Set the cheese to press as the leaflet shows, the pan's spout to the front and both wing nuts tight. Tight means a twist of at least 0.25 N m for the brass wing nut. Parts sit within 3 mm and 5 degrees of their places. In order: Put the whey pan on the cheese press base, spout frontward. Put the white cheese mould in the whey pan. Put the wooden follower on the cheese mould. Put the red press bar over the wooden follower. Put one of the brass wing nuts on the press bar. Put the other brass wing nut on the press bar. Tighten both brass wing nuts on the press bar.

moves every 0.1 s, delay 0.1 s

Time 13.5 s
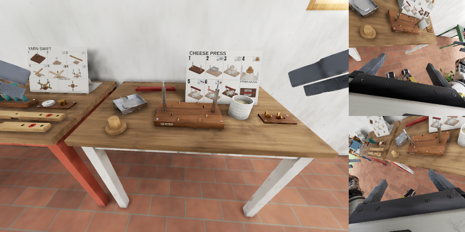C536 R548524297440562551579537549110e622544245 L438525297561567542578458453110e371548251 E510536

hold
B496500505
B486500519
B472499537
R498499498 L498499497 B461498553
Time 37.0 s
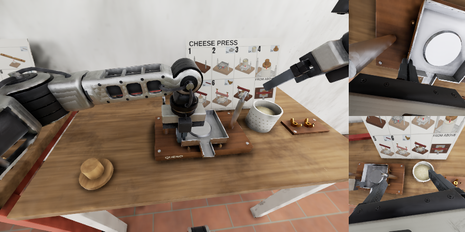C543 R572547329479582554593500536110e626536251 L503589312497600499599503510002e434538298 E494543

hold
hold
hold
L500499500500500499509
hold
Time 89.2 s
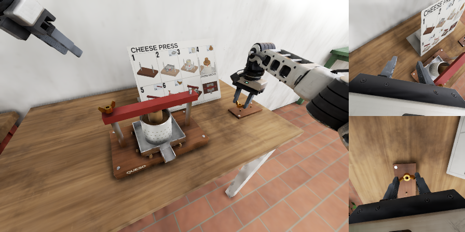C541 R573588367500600500444500583042e575536295 L426529346524582552591500458052e378526270 E506541

hold
hold
R495492497 L506504496497495502506
R488483493 L514509491493490503500
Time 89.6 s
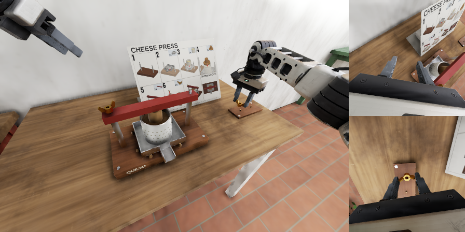C541 R572587366500600500444500583042e577536294 L427530346522583551592500460052e378526271 E506541

R476478486 L524516485490485503500
R464478479 L530522481488480503500
R456479477 L532526478487476503500
R454479477 L530527476487475501500
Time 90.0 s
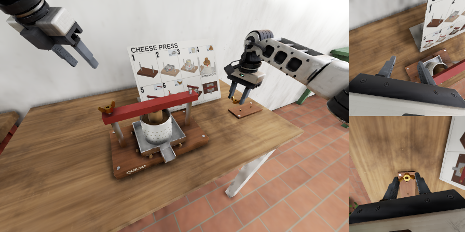C541 R558578359500600501444500583042e583534292 L438539338505591541599500487058e384524279 E506541

R453477478 L525524476488474500500e516493518
R453474480 L521519476489474499500e514485512
R455469482 L518512476489474498500e512478506
R458466483e484472503 L515506476488474496500e510476502
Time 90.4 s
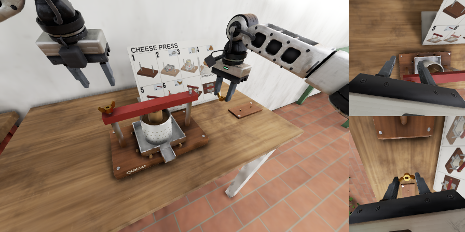C541 R539567350500600500444500583042e579530293 L448547328493597525597500525058e390518285 E506541

R459464483e482464501 L512499476488473495500e508482501
R460464482e480464499 L511495476489474494500e506485500
R459470481e478473500 L511494477490475494500e503486497
R460477481500500500500e477478499 L511494480492477494500e501489497
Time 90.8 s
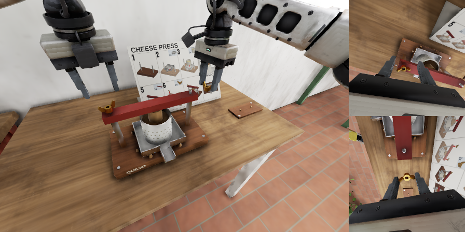C541 R521552343500600500444500583042e571516293 L453546318495600507581500559058e393511284 E506541

R467488484e481483499 L509496484494482495500
R477496489e488490499 L507498489496488496500
R488500495 L504499495498494498500
hold
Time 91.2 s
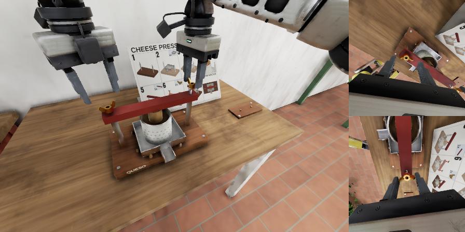C541 R511549338500600500444500583042e565511293 L456544313500600500567500574058e393509284 E506541

hold
hold
hold
R500501500 L500508499
R500502499 L500517499
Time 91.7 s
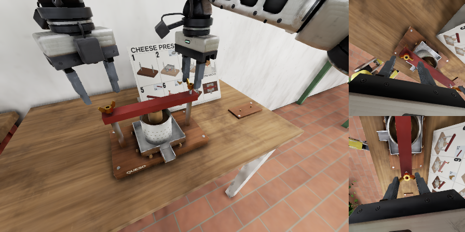C541 R511549338500600500444500583042e565511293 L456546313500600500568500574058e392510284 E506541

R500502499 L500520499
R501502500 L500516499
R501503500500504500500 L500509500
R500503500500508500500
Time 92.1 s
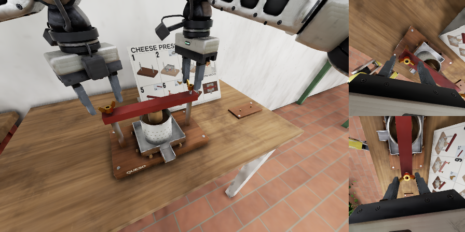C541 R511550337500600500446500584042e566511293 L456552312500600500567500574058e391512284 E506541

R500503500500513500500 L500501500
R500503500500517500500
R500504500500521500500
R500503500500523500500
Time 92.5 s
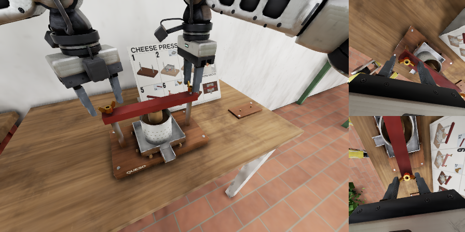C541 R511552337500600500467500595042e566512293 L456552312500600500568500574058e391512284 E506541

R500503500500525500500
R500502500500528500500
R500501500500536500500
R500502500500543500500
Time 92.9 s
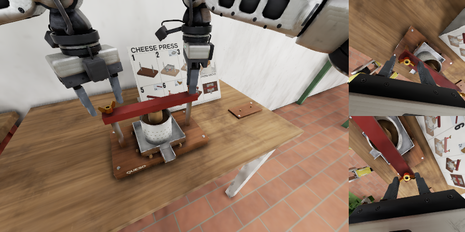C541 R511553337500600500510500599042e566511293 L456552313500600500568500574058e391513284 E506541

R500502500500547500500
R500502500500545500500
R500502501500528500500
R500502501500510500500 L500500500500500500460
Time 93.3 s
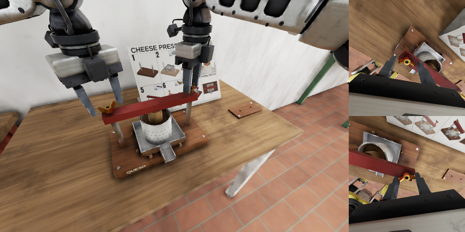C541 R511553337500600500563500578042e566510293 L456552313500600500568500574058e391513284 E506541

L500500500500500500460
L500500501500500500460
L500500500500500500490
R500501501500500500500 L500500500500500500490
L500500500500500500490
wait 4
R500501501500521500500 L500500500499523500500
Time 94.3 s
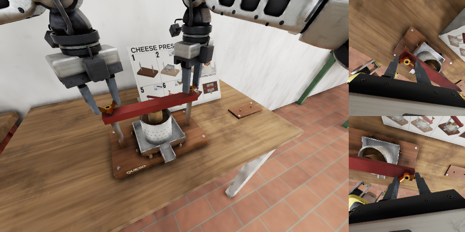C541 R511553337500600500564500577042e566510292 L456552312500600500567500574042e391512284 E506541

R500501501500542500500 L500501500500546500500
R500500501500551500500 L500501500500556500500e500505502
R500500501500551500500e498491497 L500501501500556500500
R500500501500552500500 L500501501500557500500
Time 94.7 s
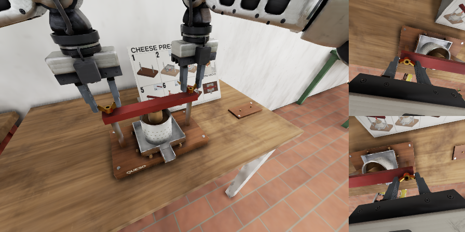C541 R511553337500600500596500529042e566507292 L456552312500600500598500520042e391515285 E506541

R500500501500552500500 L500501501500557500500
R500501501500552500500 L500501501500557501500
R500501501500552500500 L500500501500556501500
R501501501500552500500 L500500501500556500500e501503502
